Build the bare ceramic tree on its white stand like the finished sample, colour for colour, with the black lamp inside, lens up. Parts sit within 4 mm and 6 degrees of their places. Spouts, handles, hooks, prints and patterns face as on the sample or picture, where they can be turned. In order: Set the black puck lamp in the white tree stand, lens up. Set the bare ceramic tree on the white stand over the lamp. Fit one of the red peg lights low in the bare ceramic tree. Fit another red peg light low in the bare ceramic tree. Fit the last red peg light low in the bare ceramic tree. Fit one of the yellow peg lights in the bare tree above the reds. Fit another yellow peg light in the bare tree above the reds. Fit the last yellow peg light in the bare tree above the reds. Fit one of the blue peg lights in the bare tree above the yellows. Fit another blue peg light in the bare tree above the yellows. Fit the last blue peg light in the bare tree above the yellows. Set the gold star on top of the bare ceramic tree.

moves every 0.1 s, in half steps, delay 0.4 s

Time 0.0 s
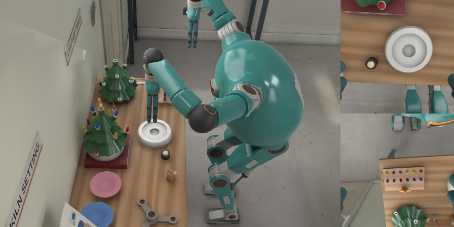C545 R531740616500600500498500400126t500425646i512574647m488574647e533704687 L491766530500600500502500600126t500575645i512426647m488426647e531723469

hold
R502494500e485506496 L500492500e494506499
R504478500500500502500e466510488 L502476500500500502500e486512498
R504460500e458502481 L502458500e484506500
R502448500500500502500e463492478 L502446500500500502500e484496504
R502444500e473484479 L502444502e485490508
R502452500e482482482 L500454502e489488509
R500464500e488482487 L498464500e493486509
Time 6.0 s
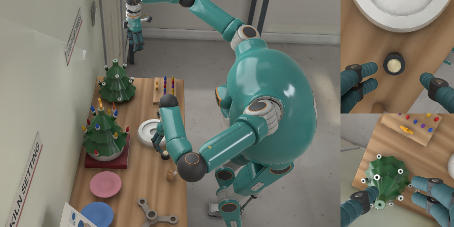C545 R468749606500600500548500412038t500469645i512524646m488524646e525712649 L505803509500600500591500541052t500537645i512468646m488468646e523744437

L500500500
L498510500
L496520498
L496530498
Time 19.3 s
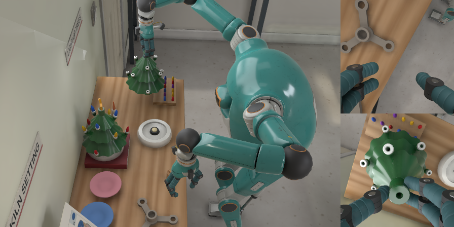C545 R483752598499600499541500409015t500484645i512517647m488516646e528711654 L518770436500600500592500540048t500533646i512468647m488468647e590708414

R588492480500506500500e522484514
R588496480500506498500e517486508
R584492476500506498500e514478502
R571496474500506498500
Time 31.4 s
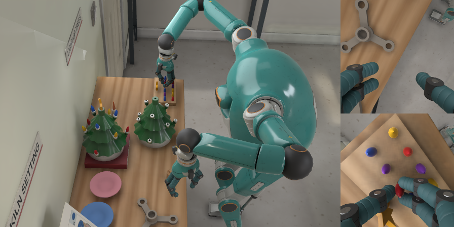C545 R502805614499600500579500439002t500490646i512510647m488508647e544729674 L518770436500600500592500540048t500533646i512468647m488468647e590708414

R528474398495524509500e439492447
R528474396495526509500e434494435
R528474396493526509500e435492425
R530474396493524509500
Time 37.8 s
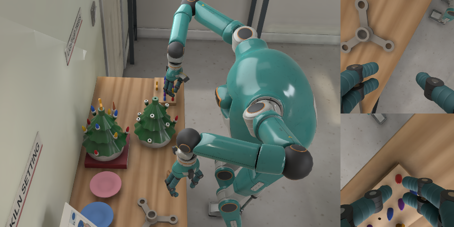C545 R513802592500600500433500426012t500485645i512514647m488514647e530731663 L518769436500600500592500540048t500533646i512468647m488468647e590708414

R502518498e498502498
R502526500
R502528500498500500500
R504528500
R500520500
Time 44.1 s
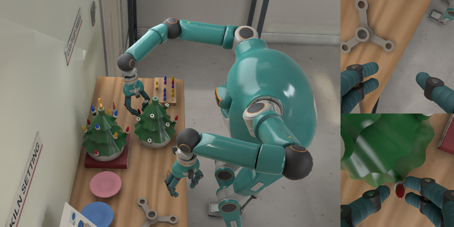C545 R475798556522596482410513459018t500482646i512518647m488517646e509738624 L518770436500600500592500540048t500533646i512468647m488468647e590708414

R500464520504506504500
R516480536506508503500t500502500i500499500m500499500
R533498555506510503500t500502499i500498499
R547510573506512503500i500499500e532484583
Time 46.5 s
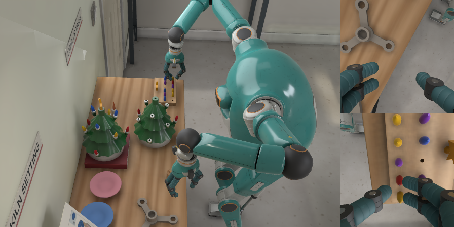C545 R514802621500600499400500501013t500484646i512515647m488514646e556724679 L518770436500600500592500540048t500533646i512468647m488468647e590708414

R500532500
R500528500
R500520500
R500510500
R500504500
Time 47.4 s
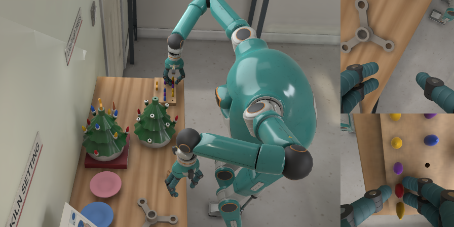C545 R513811621500600500400500502013t500484646i512515647m488514646e553728679 L518770436500600500592500540048t500533646i512468647m488468647e590708414

Rt500503500i500495500m500496500
Rt500500499i500495500m500496500
Ri500495500m500495500
Rt500505498i500499499m500499499
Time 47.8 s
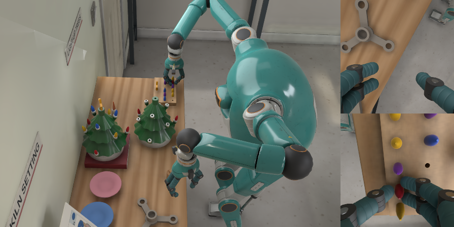C545 R513811621500600500400500502007t500488646i512511647m488512646e553728679 L518770436500600500592500540048t500533646i512468647m488468647e590708414

hold
R500498500
R500490500t500503499m500499499
R500478500i500499499m500497499
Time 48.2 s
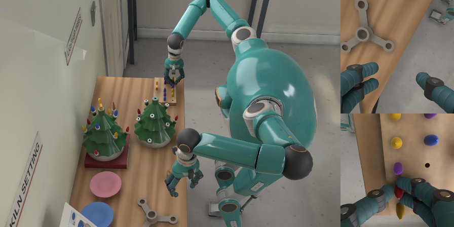C545 R513811621500600500400500502003t500487646i512507647m488509647e553728679 L518770436500600500592500540048t500533646i512468647m488468647e590708414

R500464500
R500450498502500500500
R497436488504500500500
R493426475504500500500
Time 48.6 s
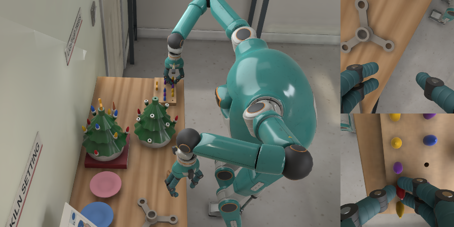C545 R513809621500600500400500502002t500490645i512509646m488511646e554728679 L518770436500600500592500540048t500533646i512468647m488468647e590708414

R486430449504500500500e454478471
R479438426506500499500
R478444416506500497500
R478444412504500498500
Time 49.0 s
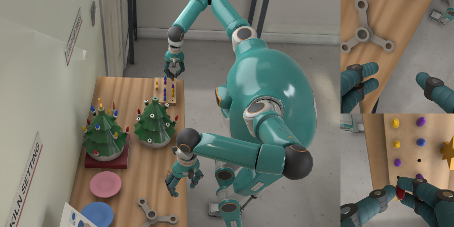C545 R513797619500600502400500502002t500490645i512508646m488511646e555724679 L518769436500600500592500540048t500533646i512468647m488468647e590708414

R478444412504500500500
R480446414504500500500
R480446414504500500500e440470418
R478444414504500500500
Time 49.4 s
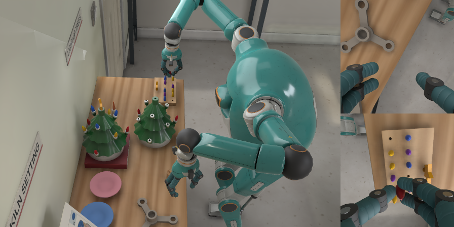C545 R509784604501600505400501502002t500490645i512508646m488511646e541721670 L518770436500600500592500540048t500533646i512468647m488468647e590708414

R478444412506500499500
R478446412
R478446412504500500500
R478446414504500500500
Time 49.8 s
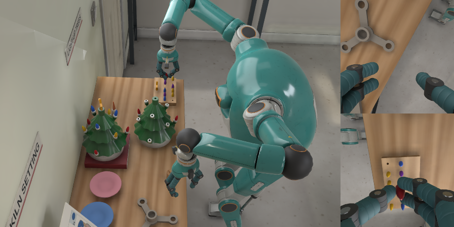C545 R504772585502600508400502502002t500490645i512508646m488511646e526716654 L518770436500600499592500540048t500533646i512468647m488468647e590708414

R478450412504500502500
R477458408504500502500e494460396
R477472404506500499500e503458387
R474486400506500499500e505478385
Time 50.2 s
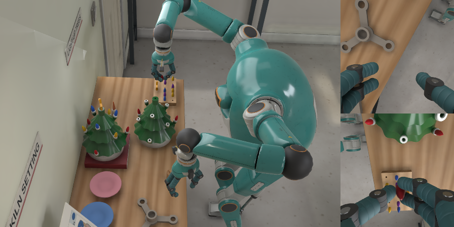C545 R499760567503599512400503502002t500490645i512508646m488511646e517710634 L518769436500600499592500540048t500533646i512468647m488468647e590708414

R474506400504500502500
R475524402504500502500
R475536406504500502500
R478546412504500500500
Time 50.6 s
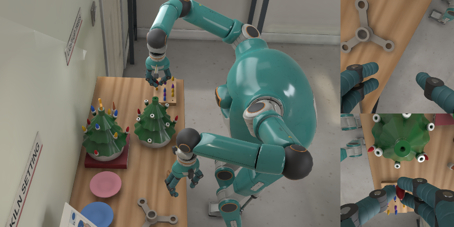C545 R495752547504599516400504502002t500490645i512508646m488510646e515703611 L518769436500600499592500540048t500533646i512468647m488468647e590708414

R478550418504500500500
R479550424
R483562438502500502500
R487576455504500502500
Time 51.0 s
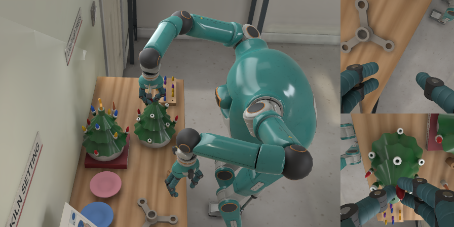C545 R489758526505598520400504502002t500490645i512508646m488510646e516706585 L518769436500600499592500540048t500533646i512468647m488468647e590708414

R494584481504500502500
R498584502504500502500
R500568514502500500500e478522523
R501544512
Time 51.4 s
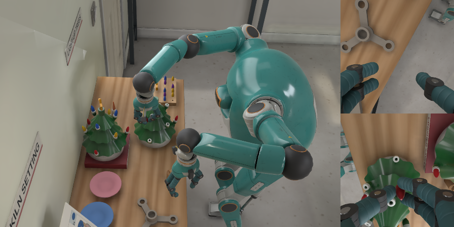C545 R486770511506597523400505503002t500490645i512508646m488510646e523718562 L518770436500600499592500540048t500533646i512468647m488468647e590708414

R501522506
R500508502
hold
hold
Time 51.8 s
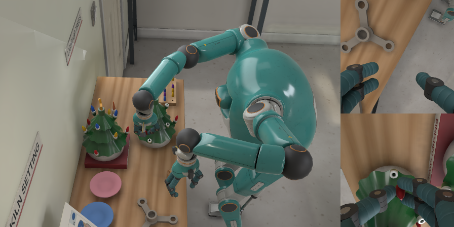C545 R485786511506597525400505503002t500490645i512508646m488510646e523728559 L518770436500600500592500540048t500533646i512468647m488468647e590708414

R506508503504500500500
R515520504508498499500
R517532506508498499500
R513534509
R507530509502500500500
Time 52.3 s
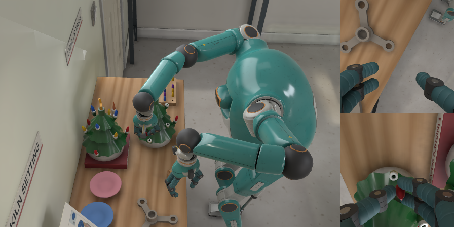C545 R485788512506597525400505503002t500490645i512508646m488510646e521728560 L518769436500600500592500540048t500533646i512468647m488468647e590708414

R503524508
R500520504
R500516504
hold
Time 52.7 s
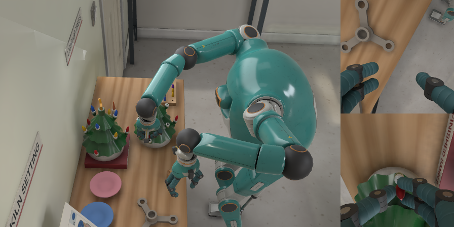C545 R489794513506595530400505502002t500490645i512508646m488510646e521731561 L518770436500600500592500540048t500533646i512468647m488468647e590708414

R500502502
hold
hold
Rt500501500i500500501
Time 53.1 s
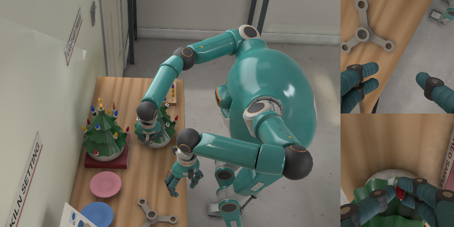C545 R489798514506595530400505502002t500490645i512508646m488510646e520733562 L518770436500600500592500540048t500533646i512468647m488468647e590708414

Ri500499500m500499500
Rt500499500i500501500m500501500
Rt500498500i500502500m500502500
Rt500496500i500504500m500504500
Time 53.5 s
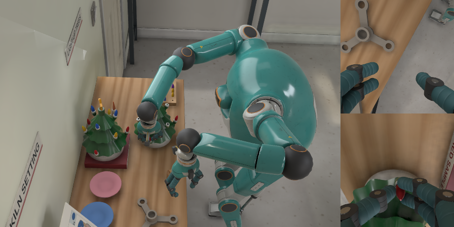C545 R489798514506595530400505502002t500490645i512508646m488511646e519733563 L518770436500600500592500540048t500533646i512468647m488468647e590708414

Rt500495500i500505500m500505500
Rt500494500i500507500m500507500
Rm500504500
Rm500501500
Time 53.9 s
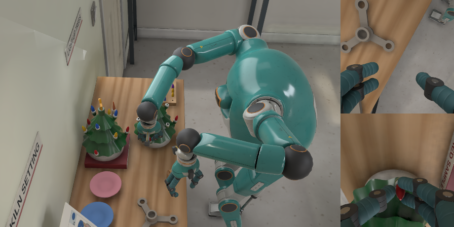C545 R489798514506595530400505502004t500489646i512509646m488511647e519733563 L518770436500600500592500540048t500533646i512468647m488468647e590708414

hold
hold
R500494498
R499486494
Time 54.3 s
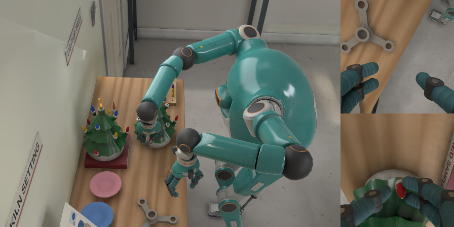C545 R489798514506595530400505502016t500483646i512515646m488517646e519733563 L518770436500600500592500540048t500533646i512468647m488468647e590708414

R499470490
R498454486
R500440482496500500500
R506436485t500502500i500498500m500498500e511462495
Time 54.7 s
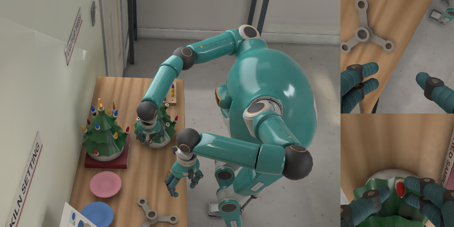C545 R489798514506595530400505502017t500482646i512517646m488517646e519733562 L518770436500600500592500540048t500533646i512468647m488468647e590708414

R526454501496500500500t500503499i500499500m500499500e489454527
R548474517494500501500t500502500i500498500m500498500
R564488531494500501500t500502499
R577492539494502501500t500500501
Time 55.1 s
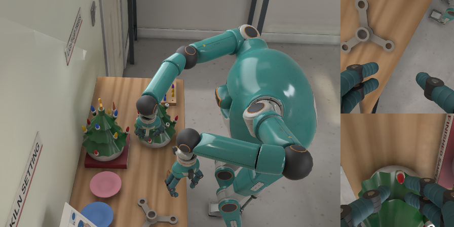C545 R489787511506596528400505502017t500482646i512517646m488517646e522729559 L518770436500600500592500540048t500533646i512468647m488468647e590708414

R586498544494502499500t500502500i500499500m500499500
R590500548494500499500t500499500e482472571
R588500560494500499500
R579502573492500499500t500499500
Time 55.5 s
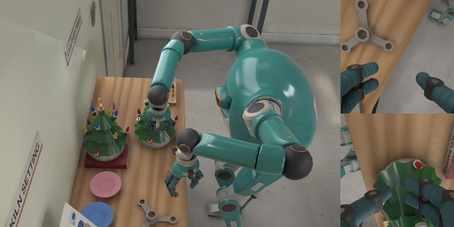C545 R500781515504597525400504502013t500485645i512515646m488515646e517720570 L518770436500600500592500540048t500533646i512468647m488468647e590708414

R560508586492500499500
R537510596492500499500
R514512601494500499500
R496516605494500499500e503502616
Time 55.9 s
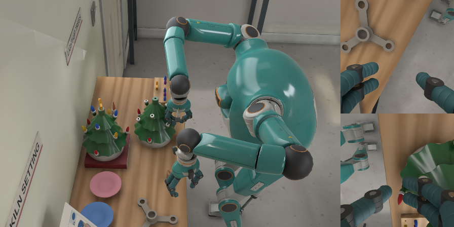C545 R518781526503598520400503502013t500484645i512515646m488514646e513714586 L518770435500600500592500540048t500533646i512468647m488468647e590708414

R484518603494500501500
R478516603494500501500
R476516601494500501500
R474518602494500501500
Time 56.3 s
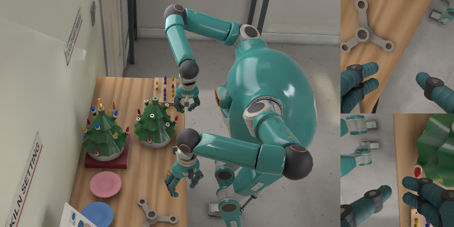C545 R525783547502599514400502502013t500484645i512514646m488514646e511713608 L518770436500600500592500540048t500533646i512468647m488468647e590708414

R474518602494500501500
R475516600494500501500
R475516598496500500500
R476518591496498500500e568504581
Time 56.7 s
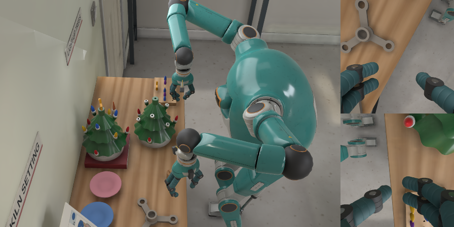C545 R520787569501600508400501502013t500484645i512514646m488514646e516715634 L518769436500600500592500540048t500533646i512468647m488468647e590708414

R482532571494500501500e555510560
R491548543496500500500
R496550519498500500500
R496538504498500502500
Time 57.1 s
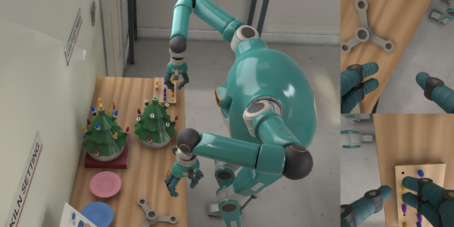C545 R515791590501600504400501502013t500484645i512514646m488514646e528719657 L518769436500600500592500540048t500533646i512468647m488468647e590708414

R498524500498500502500
hold
R502502500
hold
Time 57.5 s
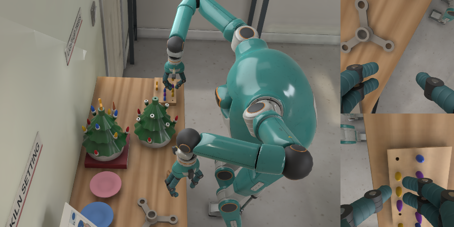C545 R513800599500600501400500501013t500484645i512514646m488514646e536722666 L518770436500600500592500540048t500533646i512468647m488468647e590708414

hold
R500504500
R502514500
R504524498500500498500
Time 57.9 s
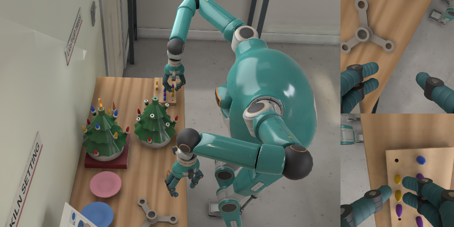C545 R513802599500600500400500501013t500484645i512514646m488514646e536724666 L518770436500600500592500540048t500533646i512468647m488468647e590708414

R504532498
R502530500
R500524500
R500514500
R500506500
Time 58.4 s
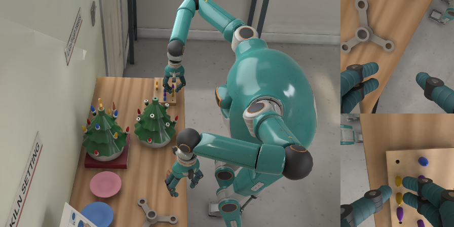C545 R513805598500600500400500501013t500484645i512514646m488514646e535726666 L518770436500600500592500540048t500533646i512468647m488468647e590708414

hold
Rt500501500
Rt500505500i500496500m500495500
hold
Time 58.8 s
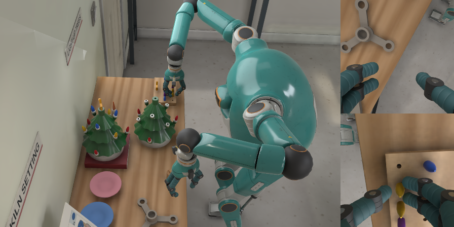C545 R513810598501600500400501501013t500484645i512514646m488514646e534728666 L518770436500600500592500540048t500533646i512468647m488468647e590708414

Rt500505500i500496500
Rt500505500i500496500m500495500
Rt500505500i500496500m500495500
Rt500499500i500495500m500500499
Ri500495500m500501499
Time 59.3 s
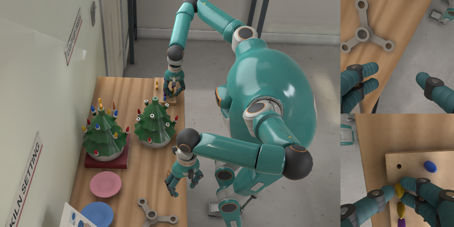C545 R513810598501600500400501501006t500488645i512512646m488511647e534729666 L518770436500600500592500540048t500533646i512468647m488468647e590708414

Rt500503499i500499499m500497499
Rt500506498
Ri500500499
R500494500t500504499i500498499
